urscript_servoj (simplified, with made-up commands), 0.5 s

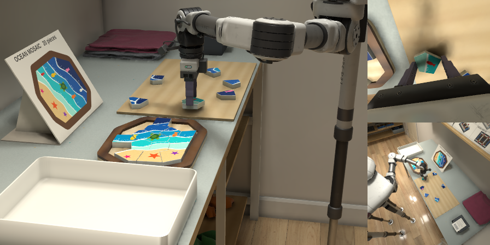R joints -48 99 89 125 82 86 -58, 623 -100 44, 1 0 -100, -32 -95 0, 62. Torso joints 550. Base. Camera 939 1526 626, -16 -91 -37, -98 18 -2
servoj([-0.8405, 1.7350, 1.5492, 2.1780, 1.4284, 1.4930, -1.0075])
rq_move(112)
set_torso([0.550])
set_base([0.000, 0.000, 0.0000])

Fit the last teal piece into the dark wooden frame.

servoj([-0.8839, 1.7641, 1.4969, 2.1237, 1.3718, 1.5296, -0.9647])
rq_move(125)
